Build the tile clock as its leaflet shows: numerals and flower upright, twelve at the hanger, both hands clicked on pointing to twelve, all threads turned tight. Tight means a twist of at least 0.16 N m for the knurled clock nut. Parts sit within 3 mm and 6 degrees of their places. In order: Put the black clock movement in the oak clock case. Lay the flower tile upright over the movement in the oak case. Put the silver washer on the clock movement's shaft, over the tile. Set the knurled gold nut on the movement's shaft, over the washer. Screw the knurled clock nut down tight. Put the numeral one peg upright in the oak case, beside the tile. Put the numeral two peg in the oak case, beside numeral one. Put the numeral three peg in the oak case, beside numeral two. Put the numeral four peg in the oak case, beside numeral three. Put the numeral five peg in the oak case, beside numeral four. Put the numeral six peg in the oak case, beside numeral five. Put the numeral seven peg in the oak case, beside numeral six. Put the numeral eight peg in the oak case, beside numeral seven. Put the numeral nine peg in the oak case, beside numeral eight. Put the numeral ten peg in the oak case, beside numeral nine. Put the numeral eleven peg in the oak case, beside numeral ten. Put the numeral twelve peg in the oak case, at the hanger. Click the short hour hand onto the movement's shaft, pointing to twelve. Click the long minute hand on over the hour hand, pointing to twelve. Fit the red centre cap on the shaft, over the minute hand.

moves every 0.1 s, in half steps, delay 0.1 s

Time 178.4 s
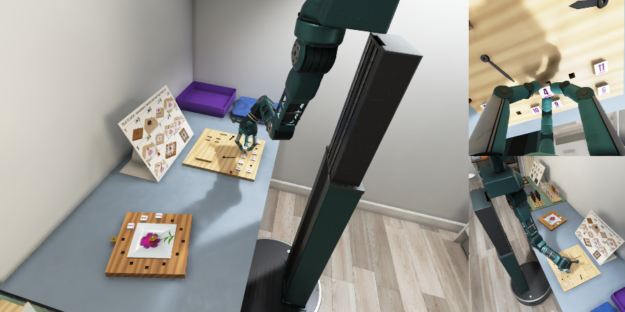C537 R532700537500600500591500541021t500479652i514508652m484509652e559639476

R439480397500492500500t500508497i494496497m508493495
R434494389500494500500i493495496m510492494
R432500388500494500500t500509496i492495496m510492494
R432500390498492502500i493495496m510492495
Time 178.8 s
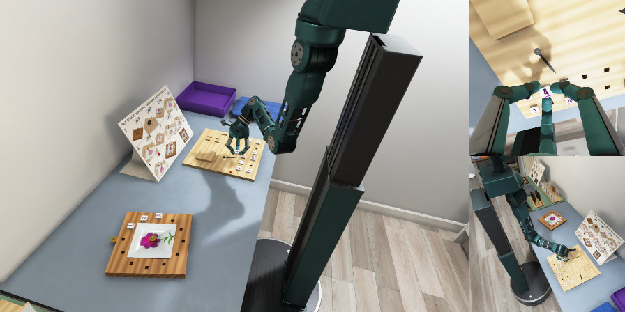C537 R519695514501600501589498545020t500479652i514508651m484509652e560642459

R434500389498492502500i493495496m509492495
R434500389498494502500i493495496m509491494
R432500388498494502500m510491494
R432500388498492502500m510491495
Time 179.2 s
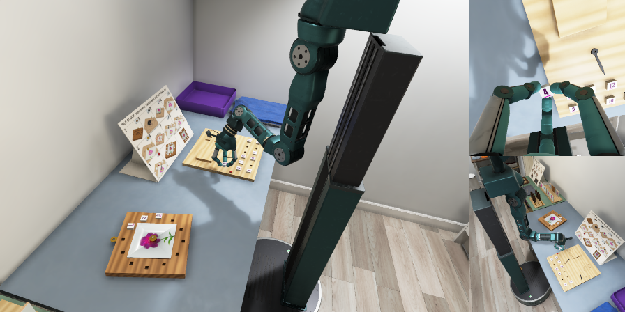C537 R504695490501600501587499550020t500479652i513508651m484509652e565643450

R432502390498492502500i493495497m509491495
R432502390498494502500i493495497m509491495
R432500390498494502500m510491494
R430500390498492502500i493495496m510491494
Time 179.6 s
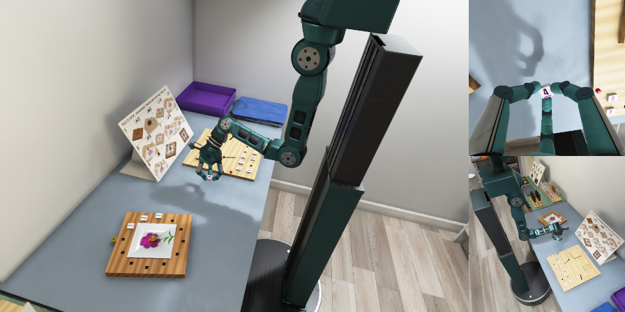C537 R490696466501600501584499555020t500479652i513508652m484509652e564643451

R430500388498492502500i493495496m510491494
R430500388498492502500i493495496m510491494
R430500388498494500500i494496496m510490494
R434504393498494500500m510490494
